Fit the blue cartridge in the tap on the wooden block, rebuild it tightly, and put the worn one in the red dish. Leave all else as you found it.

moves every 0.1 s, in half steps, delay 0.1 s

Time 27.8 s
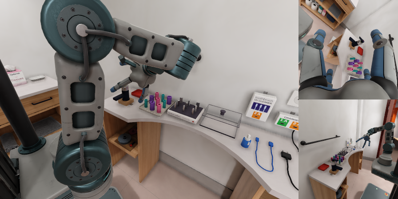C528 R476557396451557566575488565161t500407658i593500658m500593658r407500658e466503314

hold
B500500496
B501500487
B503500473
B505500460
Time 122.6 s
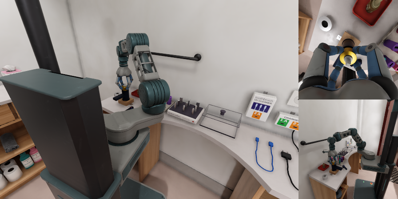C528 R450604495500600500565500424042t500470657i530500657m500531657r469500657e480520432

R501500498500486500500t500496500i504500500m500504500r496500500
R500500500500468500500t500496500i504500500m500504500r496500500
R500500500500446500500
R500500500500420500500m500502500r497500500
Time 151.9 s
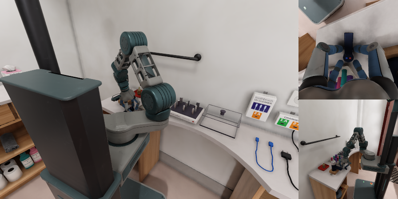C528 R464633464520597514518482597049t500466657i534500657m500534657r466500657e478518413

Rt500505500i496500500m500495500r505500500
Ri495500500m500495500r505500500
Rt500505500i495500500m500495500r505500500
Rt500505500m500495500r505500500
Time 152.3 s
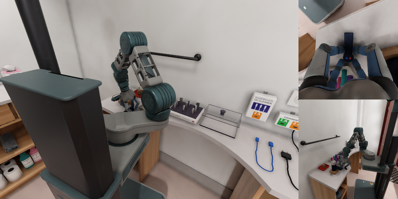C528 R464633464520597514518482597038t500471657i529500657m500529657r471500657e477518413

Rt500505500i495500500m500495500r505500500
Rt500499500i501500500m500495500r505500500
Ri501500500m500500499r505500500
Rt500504498i494500498m500495498r504500498
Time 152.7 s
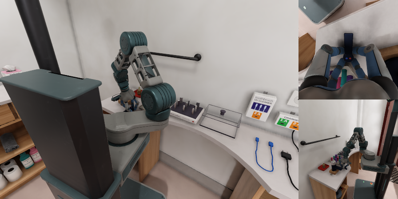C528 R464633464521597514518482597032t500474658i528500658m500525658r475500658e477518413

Rt500511496i485500494m500487494r512500494
Rt500513495i481500492m500483492r515500492
R500496500
R500480500i485500493m500485493
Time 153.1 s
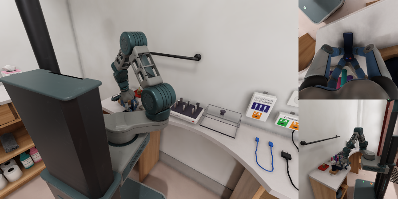C528 R464633464521597514517482597028t500476657i525500657m500523657r478500656e477518413

R500458500502498501500
R499430504503492509500i484500493m500485493
R498410508507488519500t500511495i483500492m500483492r515500492
R498400514513482527500t500512495i481500491m500481491r517500491
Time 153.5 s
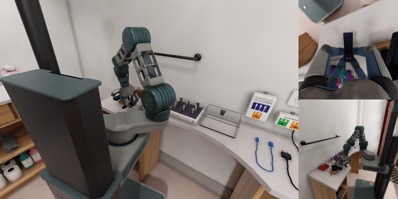C528 R464622464515597517515481597027t500477656i525500657m500523656r479500656e481514408

R494398519518478530500t500514494i479500490m500479489r519500490
R486400531515478525500
R481406542508478515500
R474416559496478501500m499479489
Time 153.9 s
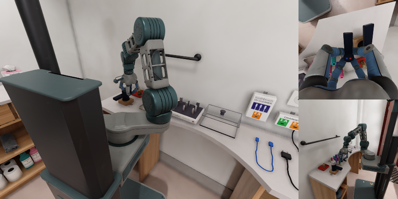C528 R461601470494596528504473596026t500477656i525500657m500522656r479500656e494506395

R469426570482480490500
R461442580470482487500
R457460587465484485500
R462488578470488489500
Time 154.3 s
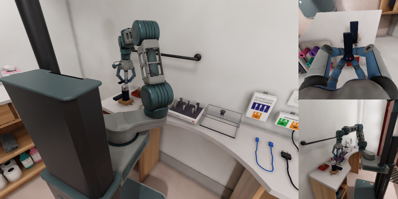C528 R455587482495599516490484598026t500477656i525500657m500522656r479500656e491508409

R470514560481492494500
R485526531492496498500i479501490m499479489r519501491
R495524511
R499514502i478501489m499479489r518501491
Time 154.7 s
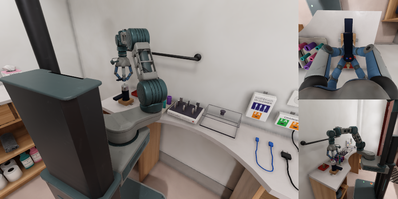C528 R449588494500600500483500598026t500477656i525500657m500522656r479500656e481515430

hold
Ri478501489m499479489r518501490
Ri479501489m499479489r518501490
R500502500i479501490m499479489r518501491
R502508501507500498500i478501490m499479489r518501491
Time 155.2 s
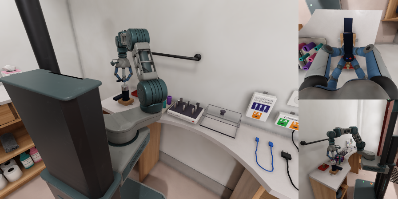C528 R449589495500600500483500598026t500477656i525500657m500522656r479500656e481516430

R506512500514498496500i478501490m498479489r518501491
R505512497512498495500i478502489m498478489r518502491
R502512499i478502489m498478489r518502491
R499512502i478502489m498478489r518502491
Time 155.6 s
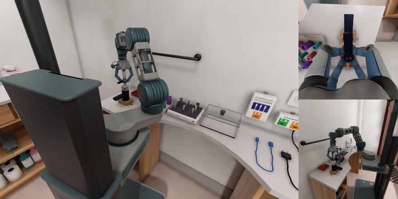C528 R450591495502600507482494598026t500477656i525500657m500522656r479500656e481515427

R500510500i478502489m498479489r518502491
Ri478502489m498479489r518502491
R500502500i478502489m498479489r518502491
Ri478502489m498479489r518502491
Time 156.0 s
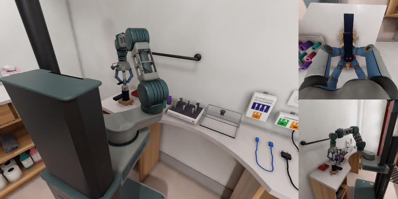C528 R450594495502600507482493598026t500477656i525500657m500522656r479500656e480515427

Ri478502489m498479489r518502491
Rt500517492i473502486m498474485r523502488
Rt500526485i460502473m498461472r536502475
R500502500t500530481i455502467m498456466r541502469
R500508500i455502466m498456465r541502469
R500516500i455502466m498456465r541502469
R500520500i455502466m498456465r541502469
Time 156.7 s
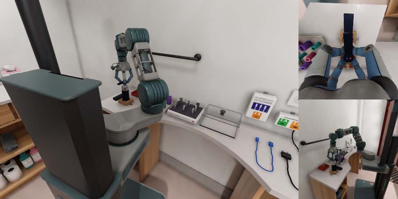C528 R450594495502600507482493598025t500478656i524500657m500521656r480500656e480515427

R502520501i456502466m498456465r541502469
R502528501i456502466m498456465r541502469
R502534501m500457466r541500467
Re499514504
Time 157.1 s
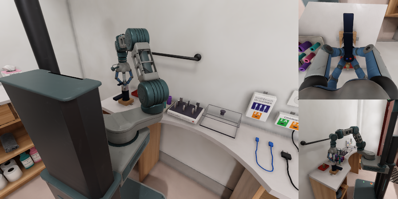C528 R450596495502600508482493598024t500478655i524500656m500522656r480500656e480515427

hold
hold
hold
R502522501
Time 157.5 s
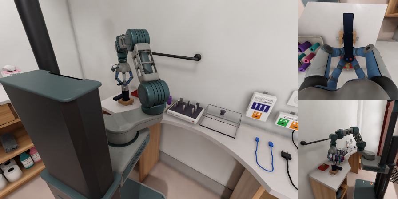C528 R450596495501600508482492598024t500479655i524500656m500522656r480500656e481516427

R502512501
R502504501
R502498501
R500496500
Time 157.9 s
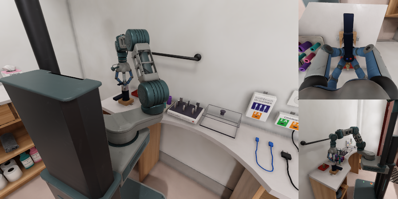C528 R450596495502600507482493598024t500479655i524500656m500522656r480500656e480516427

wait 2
Rt500516492i475500486m500475486r523500486
Rt500501500i501500500m500501500r501500500
Rt500498500i502500500m500502500r498500500
Rt500496500i504500500m500504500r496500500
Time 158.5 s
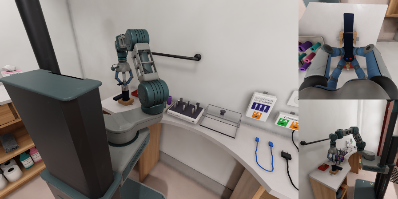C528 R450596495502600507482494598026t500478656i525500656m500522657r479500656e480516427

R500498500t500489500i510500500m500512500r487500500
Rt500473501i525500500m500526500r472500500
Rt500474501i525500500m500523501r475500501
Rt500485501i515500500r483500501
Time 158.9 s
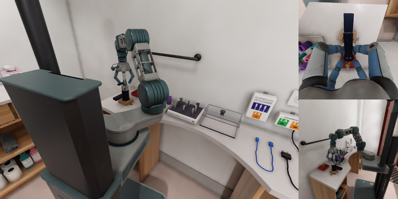C528 R450595495502600507482493598061t500459657i540500657m500539657r462500657e480516427

Rm500506500
Ri499500500
R500490500
R500470500
R501446496502500501500
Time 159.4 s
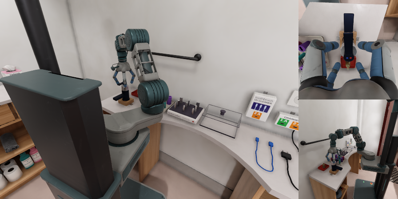C528 R450594495502600507482493598080t500450657i550500657m500549657r451500657e480516427

R505426491505500504500
R512418474514500508500
R523424452526500516500
R530432436535498521500
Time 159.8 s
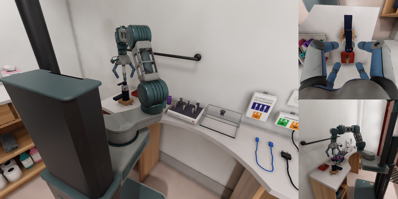C528 R451580493499599512482488598080t500450657i550500657m500549657r451500657e484511420

R531440430537498524500
R526450441531498522500
R519464456524500518500
R512478472516500511500
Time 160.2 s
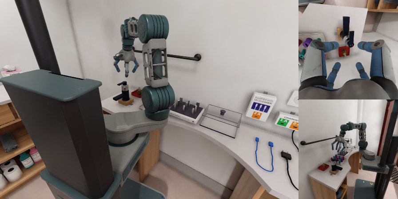C528 R457567480484591537485461591080t500450657i550500657m500549657r451500657e499503391

hold
R501498498
hold
hold
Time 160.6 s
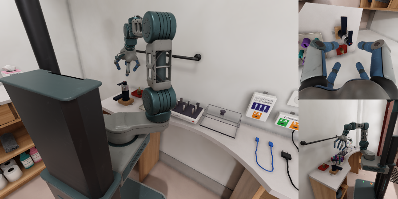C528 R458564477479588543487454588080t500450657i550500657m500549657r451500657e502503383

hold
hold
hold
hold
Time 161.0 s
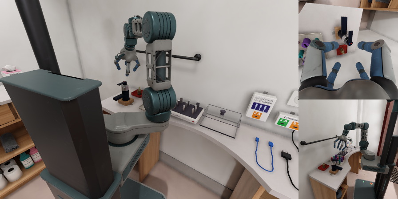C528 R458564476479588543487454588080t500450657i550500657m500549657r451500657e502503383

hold
hold
hold
hold
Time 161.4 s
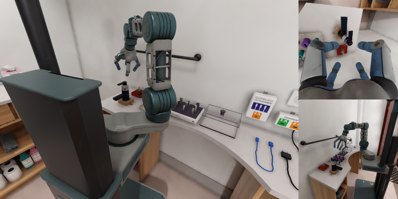C528 R458564476479588543487454588080t500450657i550500657m500549657r451500657e502503383

done
